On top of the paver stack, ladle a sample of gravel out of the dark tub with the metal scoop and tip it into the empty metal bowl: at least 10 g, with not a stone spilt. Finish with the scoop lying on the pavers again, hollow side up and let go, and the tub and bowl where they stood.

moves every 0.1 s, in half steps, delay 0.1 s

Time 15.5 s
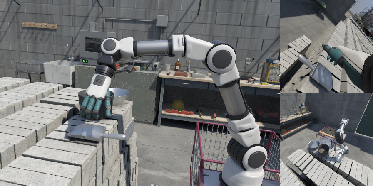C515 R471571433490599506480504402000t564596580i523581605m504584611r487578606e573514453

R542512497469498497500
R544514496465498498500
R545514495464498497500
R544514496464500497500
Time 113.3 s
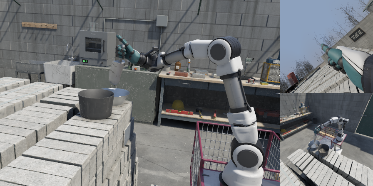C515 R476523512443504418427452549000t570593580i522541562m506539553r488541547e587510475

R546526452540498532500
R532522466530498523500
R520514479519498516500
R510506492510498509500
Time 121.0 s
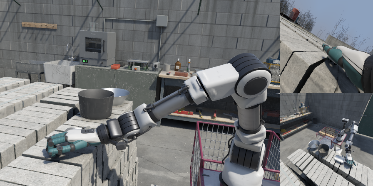C515 R447598402447583484417445489000t565596580i523580605m504585611r487578605e579523410

R501502502r500499500e495508491
R494502502e491512488
R487500501r499500501e487514488
R485494499497500499500m500497500e486508497
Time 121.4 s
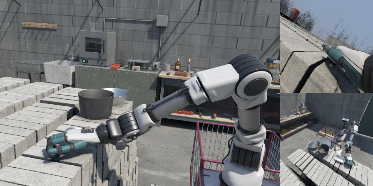C515 R446598402447583484417445489000t565596580i523580605m504582610r487577605e578525409

R487484499m500500501e490502506
R492470501r500501500
R497456503500500500500m500503501
R500446504
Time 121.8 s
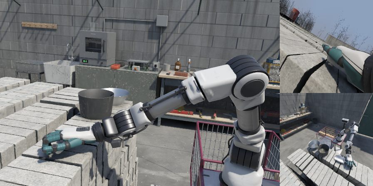C515 R443594402447583483417445489000t565596580i523580605m504581611r487578606e578523411

R505438507m500503500
R509430512
R512420519
R515418522500498500500
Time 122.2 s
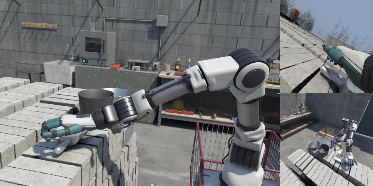C515 R444582404447583483417445489000t565596580i523580605m504584611r487578606e582517421

R516418524e519462589
R513436527503492497500e510468597
R510456526505486496500e499480591
R508470525507484497500e493488576
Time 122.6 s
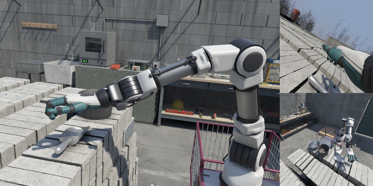C515 R446568409450585482417447484000t565596580i523580605m504584611r487578606e585511439

R507476529509478496500e490494564
R507482536510470494500e488498541
R508490542513466491500
R508490544515464488500
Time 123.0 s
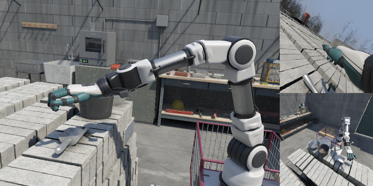C515 R447565414455587480419451468000t565596580i523580605m504584611r487578606e583510448

R508490544515462488500
R507490547513464491500
R507488545513462491500
R507488545515462490500
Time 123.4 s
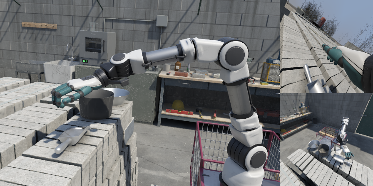C515 R449564423467592480427461443000t565596580i523580605m504584611r487578606e577512450

R506490543515462490500
R507490545515464490500
R506488543513464491500
R508488542513464489500
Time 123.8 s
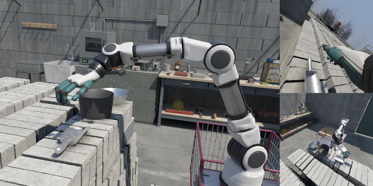C515 R450562432479596483443474422000t565596580i523580605m504584611r487578606e567517454

R508488542513464489500
R508488542515462490500
R508488542515462490500
R505490541515464490500
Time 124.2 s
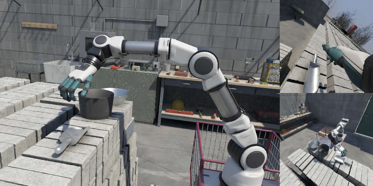C515 R451560442491599490467488406000t565596580i523580605m504584611r487578606e555524458

R505490541513466491500
R506490538513466491500
R508492531510472492500
R507494523508480493500
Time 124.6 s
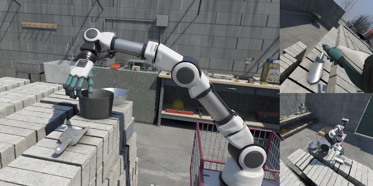C515 R452559449497600498487498401000t565596580i523580605m504584611r487578606e542536463

R507494512
R505498507501496497500
hold
hold
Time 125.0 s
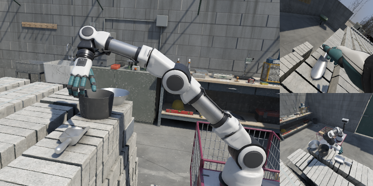C515 R453559451500600500494500400000t565596580i523580605m504584611r487578606e539540465

hold
Rt501498501i500501502
Rt510482511i500505510m501502503r500496499
Rt508452531i500514518m501507508r501482492
Rt484423542i501521516m501514512r502468477
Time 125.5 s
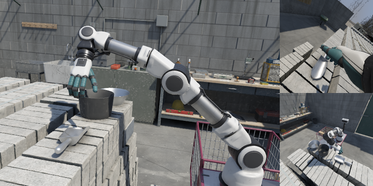C515 R453559451500600500494500400000t574578592i523588616m505587615r487572604e539540465

Rt446416534m501515510r503470470
Rt447441516i500506502m501514506r502481470
Rt467464500i500503500
Rt487484497
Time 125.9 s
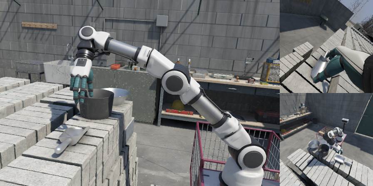C515 R453559451500600500494500400095t523495625i524604625m506606625r490541569e539540465

Rt493493497r500499497
Rt495503500i500496501m500496500
R503496501499502503500t497516501i500488501m500488500
R503498501499506503500t499517501i500486501m500488500
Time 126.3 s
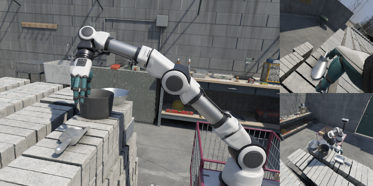C515 R453559451500600500494500400092t516494624i524600626m506601625r490540566e539539465

R505502502497514503500t499514501i500489500m500488500
R504508505494520502500t500512500i500489500m500488500
R505512507493526505500t500512500i500489500m500488500
R502514506493530505500t500511500i500489500m500488500
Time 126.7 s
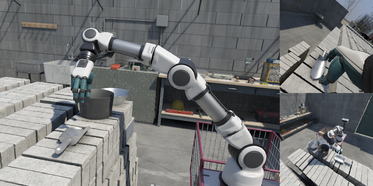C515 R453561451498600497481496402057t515512625i524584626m506585625r490540566e546532463

R506514504493532505500t500510500i500489500m500488500
R505514507491534505500t500509500i500488500m500488500
R505514507492534507500t500509500i500487500m500488500
R505514507492532507500t500509500i500492500m500489500
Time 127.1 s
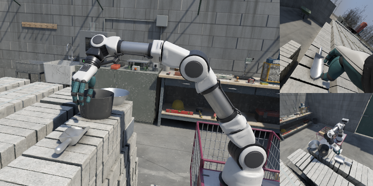C515 R453565452492599492456489411028t515525625i524567626m506568626r490540566e557523461

R506516504493532505500t501508498i500495499m500495499r500500499
R505516507493532505500t500501500i500496500m500497500r501500500
R504514505493532505500t500507498i500495499m500496499
R504512505493532505500t502519494i499489497m500490496r500501498
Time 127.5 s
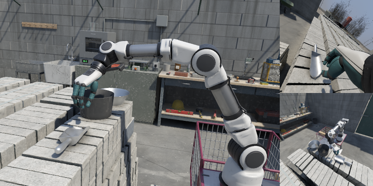C515 R453569452488599489440484422018t515530624i524563625m506563625r490540566e565518459

R504514505491532505500t500501500i500498500m500499500r499500500
R504514505491532505500t499494502i500503501r500500501
R506514504493532505500
R506516504493532505500m500502501
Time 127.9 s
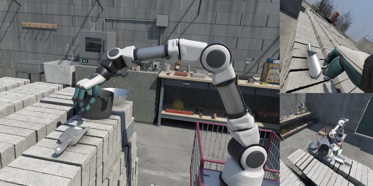C515 R453572453482598487424478438015t515532624i523562625m506562625r490540566e572514457

R506516504493526505500
R503516503495518504500
R501514504499510503500
R503514501
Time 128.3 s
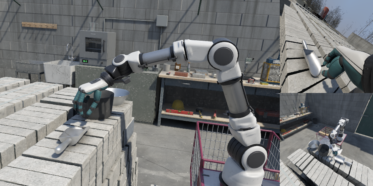C515 R453577453478597487417474451017t515531624i523562625m506563625r490540566e576512456

R503514501500502500500
R503516501
R503514503
R503514503
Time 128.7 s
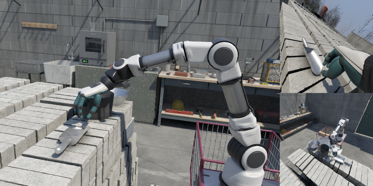C515 R453580453478597487417474451017t515531624i523562625m506563625r490540566e576512456

R503514503
R503514501
R503508501
R503504501
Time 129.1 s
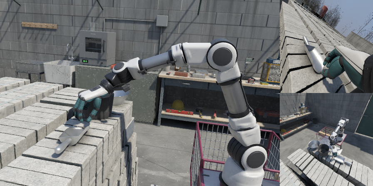C515 R453583453478597487417474451017t515531624i523562625m506563625r490540566e575513456

hold
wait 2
R503498503
R503500503
R503504501
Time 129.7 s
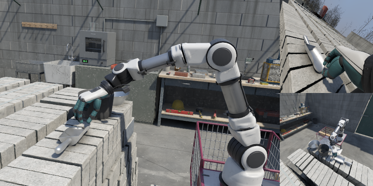C515 R453584453478597487417474451017t515531624i523562625m506563625r490540566e575513456

R503508501
R503512503
R503512503
R503512503
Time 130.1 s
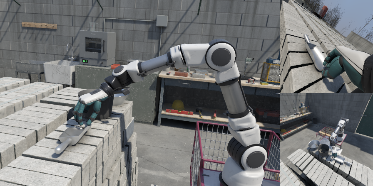C515 R453587453478597487417474451017t515531624i523562625m506563625r490540566e574513457

R503510501
R501506504
R503502501
hold
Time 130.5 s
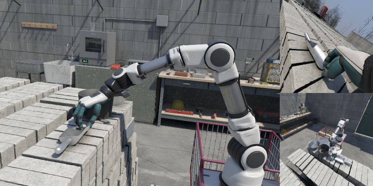C515 R453589454478597487417474451017t515531624i523562625m506563625r490540566e573514457

hold
Rt500505500i500495500m500495500
hold
Rt500505500i500495500m500495500
Rt500505500i500495500m500495500
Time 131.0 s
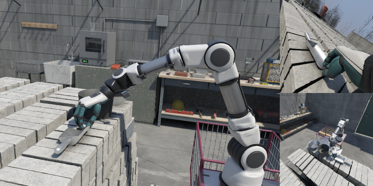C515 R453589453478597487417474451009t515535624i523558625m506558625r490540566e573514457

Rt500504500i500495500m500495500
Rt500504500i500494500m500495500
Rt500505500m500496500
Ri500494499m500495500
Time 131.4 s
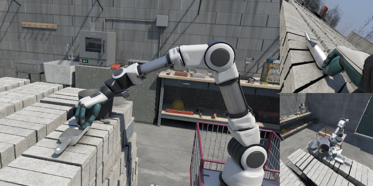C515 R453589453478597487417474451000t515540624i524553626m506553626r490540566e573514457

Rt500505500i500495499m500494500
Rt500505500
Rt500506500i500499500
Rt500506498i499497499m500496498r500500499
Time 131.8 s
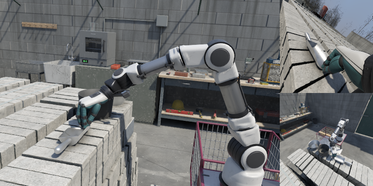C515 R453589453478597487417474451000t516542626i524549625m506549627r490540566e573514457

Rt500508497i499495498r500500497
Rm499495497
Ri499497499r500500497
Rr500500497
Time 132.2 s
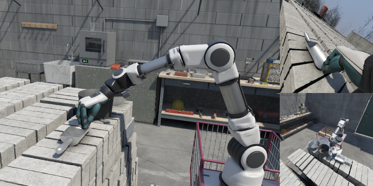C515 R453589453478597487417474451000t517544625i525547625m506548626r490540564e573514457

Rr500501498
hold
Rm500496498r500501499
hold
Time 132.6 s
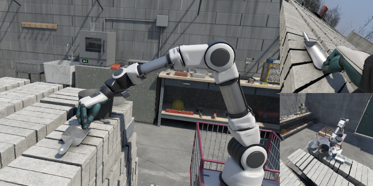C515 R453589453478597487417474451000t516544625i524548625m506548626r490541561e573514457

hold
R501494504
R501492504
R503488501
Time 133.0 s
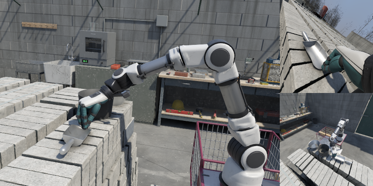C515 R453589454478597487417474451000t516544625i524547625m506548626r490542560e573514457

R502484499
R500482500
R499480503
R499478503t500508498
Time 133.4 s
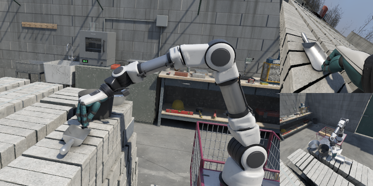C515 R452586453478597487417474451000t516544625i525549625m506548626r490542560e574513457

R498476501t499500499i499502500m500502499r500499502
R497476499r500499503
R500478500t500499499m500502499r500499504
R501482502t500501499m499501500
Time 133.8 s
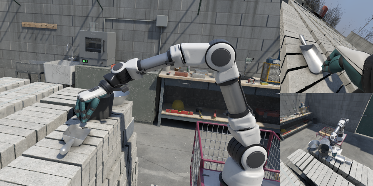C515 R452582453478597487417474451000t515542624i524549625m506550625r490540563e574513456

R501486502t500503499
Ri501501500
R503494501t501503499r500500499
Ri501502500
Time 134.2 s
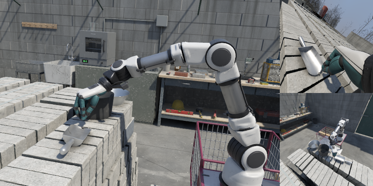C515 R451580453478597487417474451000t514543624i524548625m505550625r490540564e574513456

Rt501502499
hold
Rt500502499
hold
hold
Rr500500499
hold
hold
Rt500502499i501503501r500501499
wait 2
Rt500503499i501502500m500499500r500500499
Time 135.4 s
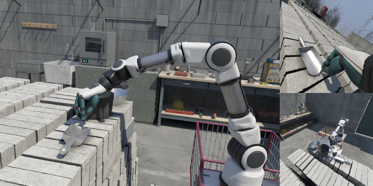C515 R451580453478597487417474451000t515543623i524549625m505550625r490541562e574513456

Rt502504498i502505501m500501500
Rt522513494i507529504m500514505r500498506
Rt540525484i510561497m502552507r499503533
Rt543536470i507581477m500586490r495542557
Rt524542461i499565469m498583473r489596535
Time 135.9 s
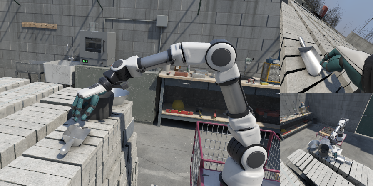C515 R451580453478597487417474451034t559572603i534621617m506620628r486559612e574513456

Rt503537463i497536474m497548474r490595505
Rt494523478i495513487m498517485r499558482
Rt496508493i495501500
Rt499494506i491479517m500478514r503495504
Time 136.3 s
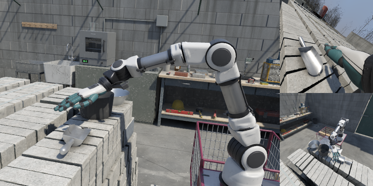C515 R451580453478597487417474451028t558601575i527640601m504648609r483639603e574513456

Rt495479513i490447528m500430515r503451517
Rt484465512i492422522m501402482r506411495
Rt472457502i496433509m503423453r506417461
Rt473464495i498461499m501466453r504454447
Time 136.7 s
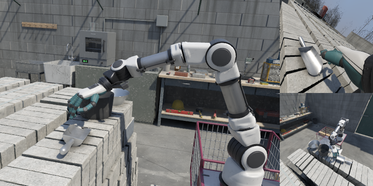C515 R451580453478597487417474451000t542569587i518567628m505550598r488552601e574513456

Rt481477496i500483497
Rt490490496
Ri500494498m500500498r500499497
R503498503t498498498
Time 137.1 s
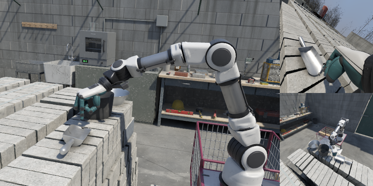C515 R451580453478597487417474451000t522546581i517550625m506544575r490540567e574513456

R502500506
R504504509
R505508513i500499500
R506512515
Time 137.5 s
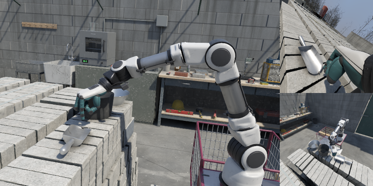C515 R452582454478597487417474451000t521544581i517548625m506544574r490540566e574513457

R506514517
R506516515
R504516511
R500516506
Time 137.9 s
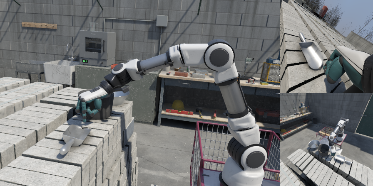C515 R452586457478597487417474451000t521544581i517547624m506544574r490540566e573514458

R499514503
R498510501
R501506502
hold
